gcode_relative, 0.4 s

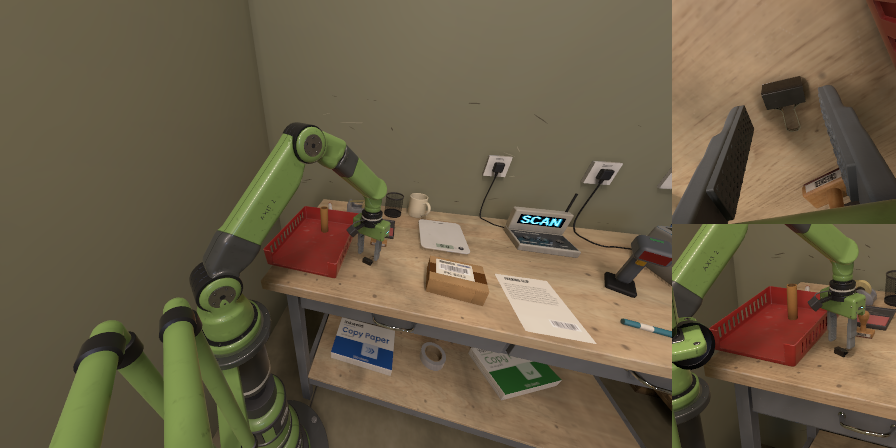R 441 67 33, 0 0 -100, -38 92 0, 50. Camera 45 -402 511, 43 75 -51, 87 -50 0

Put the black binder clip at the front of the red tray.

G91 G1 X-0.6 Y-0.9 Z-17.2 A0.0 B0.0 C-0.5 S50.3
